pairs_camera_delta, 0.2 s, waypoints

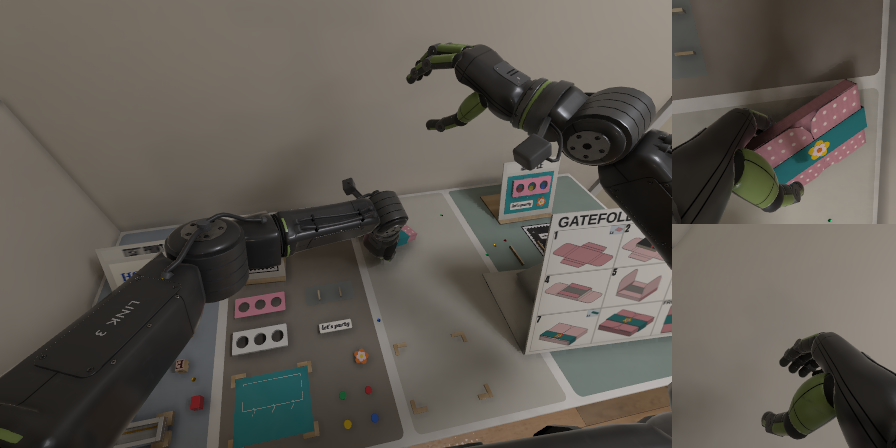R 140 -193 449, -51 -3 86, -43 -86 -28, 60, tips 15 9 124, 21 85 126, 3 84 126, -12 85 121, -28 87 109. L 137 17 725, 56 -16 81, 48 -73 -48, 48, tips 15 -16 124, 21 -81 125, 4 -78 126, -13 -78 121, -28 -80 109. Base. Head -7 49. Camera 1424, 0 -65 -76

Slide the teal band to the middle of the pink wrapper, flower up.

R: position x=-1 y=+0 z=+0 grip=+1 thumb thumb_x=+0 thumb_y=+0 thumb_z=+0 index index_x=+0 index_y=+0 index_z=+0 middle middle_x=+0 middle_y=+0 middle_z=+0 ring ring_x=+0 ring_y=+0 ring_z=+0 little little_x=+0 little_y=+0 little_z=+0 | L: position x=-10 y=-2 z=-13 grip=-2 thumb thumb_x=+0 thumb_y=+0 thumb_z=+0 index index_x=+1 index_y=+3 index_z=+1 middle middle_x=+0 middle_y=+0 middle_z=+0 ring ring_x=+0 ring_y=+0 ring_z=+0 little little_x=+0 little_y=+0 little_z=+0 | base forward=+0 left=+0 turn_left=+0.0
